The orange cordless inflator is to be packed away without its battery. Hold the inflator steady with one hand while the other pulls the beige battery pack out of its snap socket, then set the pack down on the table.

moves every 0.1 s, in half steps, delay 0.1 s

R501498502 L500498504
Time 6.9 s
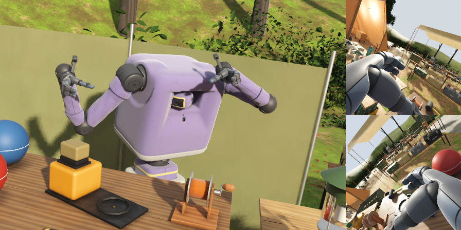C515 R423575587589519459456512411083t517489604i526592607m507592607e411632655 L556554608447530421422519560082t517511604i526408607m507408607e621586676

R499502494497496504500
R498508481494492512500
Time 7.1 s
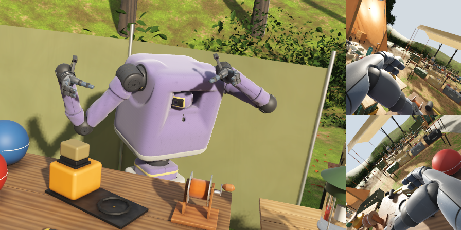C515 R423576586589519460457511410083t517489604i526592607m507592607e411632655 L556554608447530421422519560082t517511604i526408607m507408607e621586676

R495516467491486518500
R493520457489482523500
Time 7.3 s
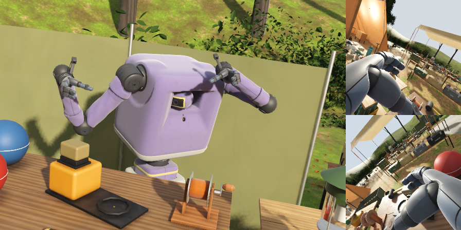C515 R423578582590524463461505408083t517489604i526592607m507592607e410632653 L556554608447530421422519560082t517511604i526408607m507408607e621586676

R492522451488480526500
R492524446488478526500 L501496502
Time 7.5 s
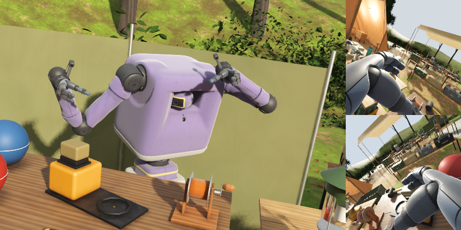C515 R422581577590531469468498405083t517489604i526592607m507592607e409631650 L556554608447530421422519560082t517511604i526408607m507408607e621586676

R492524446486478527500
R492522446486478527500
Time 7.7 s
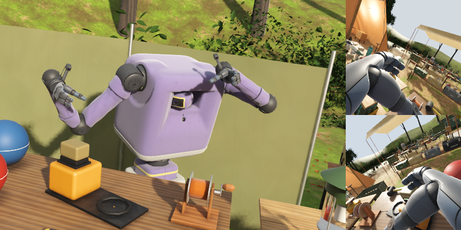C515 R421584571589538475477490403083t517489604i526592607m507592607e407629646 L556554608447530421422519560082t517511604i526408607m507408607e621586676

R494522445486478527500
R494522445486478527500
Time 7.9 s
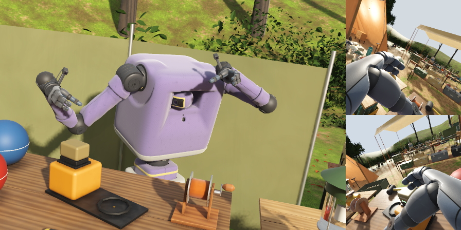C515 R420586566587544480485485402083t517489604i526592607m507592607e406628643 L556554608447530421422519560082t517511604i526408607m507408607e621586676

R492520446487478528500
R493520448487478528500
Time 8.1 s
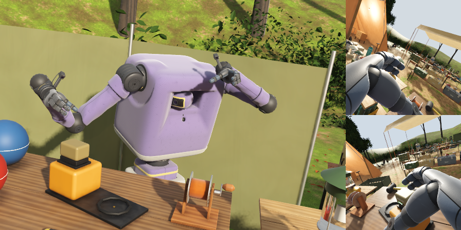C515 R419590558583554486498478402083t517489604i526592607m507592607e403623637 L556554608447530421422519560082t517511604i526408607m507408607e621586676

R495522447486480527500
R495522447486480527500
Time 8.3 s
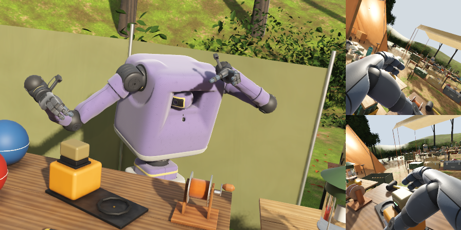C515 R418593552578561490508474404083t517489604i526592607m507592607e402620632 L556554608447530421422519560082t517511604i526408607m507408607e621586676

R495522447486478527500
R495524447486478527500
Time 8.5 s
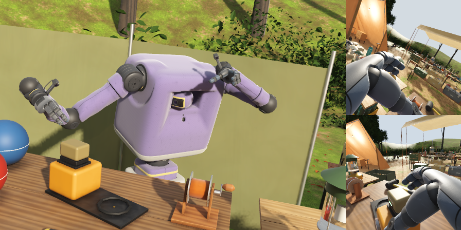C515 R417596546573568493519470406083t517489604i526592607m507592607e401616627 L556554608447530421422519560082t517511604i526408607m507408607e621586676

R495524447486478527500
R495524449486478527500
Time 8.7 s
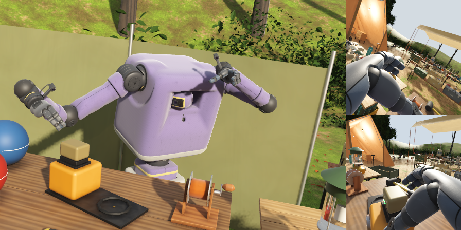C515 R416600540566575495530468410083t517489604i526592607m507592607e400611622 L556554608447530421422519560082t517511604i526408607m507408607e621586676

R497526448484478527500
R498528450484478527500
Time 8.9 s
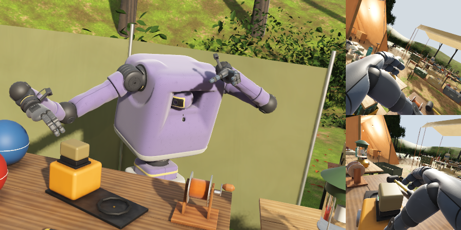C515 R416603534558581497541467415083t517489604i526592607m507592607e399606617 L556554608447530421422519560082t517511604i526408607m507408607e621586676

R499528452487478528500
R499530452487480528500
